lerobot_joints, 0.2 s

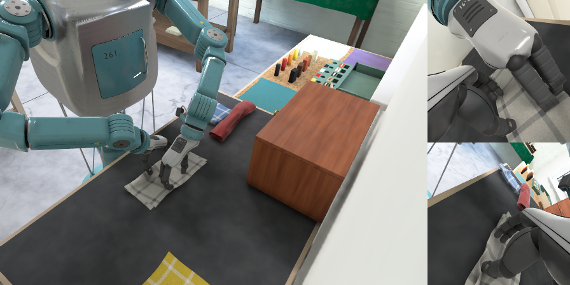R joints 72 51 -86 107 90 -47 -46, 435 -136 21, 10 0 -99, -3 100 0, 49, tips 15 14 124, 21 79 125, 4 79 125. L joints 78 -3 -89 57 91 -47 -37, 507 -135 20, 5 0 -100, -3 100 0, 50, tips 15 -14 124, 21 -79 126, 4 -79 125. Torso joints 276. Base. Camera 925 -550 687, -43 61 -67, 78 62 6
{"right_j1.pos": 71.9, "right_j2.pos": 50.8, "right_j3.pos": -86.0, "right_j4.pos": 107.2, "right_j5.pos": 90.2, "right_j6.pos": -46.6, "right_j7.pos": -46.2, "right_grip.pos": 52, "right_thumb_x.pos": 15.3, "right_thumb_y.pos": 14.5, "right_thumb_z.pos": 124.1, "right_index_x.pos": 21.3, "right_index_y.pos": 78.9, "right_index_z.pos": 125.2, "right_middle_x.pos": 4.1, "right_middle_y.pos": 79.0, "right_middle_z.pos": 125.1, "left_j1.pos": 78.3, "left_j2.pos": -2.8, "left_j3.pos": -89.1, "left_j4.pos": 57.3, "left_j5.pos": 90.9, "left_j6.pos": -47.4, "left_j7.pos": -36.8, "left_grip.pos": 52, "left_thumb_x.pos": 15.1, "left_thumb_y.pos": -14.2, "left_thumb_z.pos": 124.2, "left_index_x.pos": 21.1, "left_index_y.pos": -78.9, "left_index_z.pos": 125.5, "left_middle_x.pos": 4.1, "left_middle_y.pos": -79.3, "left_middle_z.pos": 125.1, "t1.pos": 275.6, "forward.pos": 0.0, "left.pos": 0.0, "turn_left.pos": 0.0}

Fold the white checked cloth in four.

{"right_j1.pos": 71.7, "right_j2.pos": 50.7, "right_j3.pos": -86.1, "right_j4.pos": 107.1, "right_j5.pos": 90.0, "right_j6.pos": -46.4, "right_j7.pos": -46.1, "right_grip.pos": 52, "right_thumb_x.pos": 15.4, "right_thumb_y.pos": 13.8, "right_thumb_z.pos": 124.1, "right_index_x.pos": 21.3, "right_index_y.pos": 79.0, "right_index_z.pos": 125.2, "right_middle_x.pos": 4.2, "right_middle_y.pos": 78.7, "right_middle_z.pos": 125.0, "left_j1.pos": 78.0, "left_j2.pos": -2.8, "left_j3.pos": -89.1, "left_j4.pos": 57.0, "left_j5.pos": 90.7, "left_j6.pos": -47.2, "left_j7.pos": -37.0, "left_grip.pos": 52, "left_thumb_x.pos": 15.2, "left_thumb_y.pos": -14.7, "left_thumb_z.pos": 124.2, "left_index_x.pos": 21.1, "left_index_y.pos": -79.0, "left_index_z.pos": 125.5, "left_middle_x.pos": 4.1, "left_middle_y.pos": -79.4, "left_middle_z.pos": 125.1, "t1.pos": 275.6, "forward.pos": 0.0, "left.pos": 0.0, "turn_left.pos": 0.0}
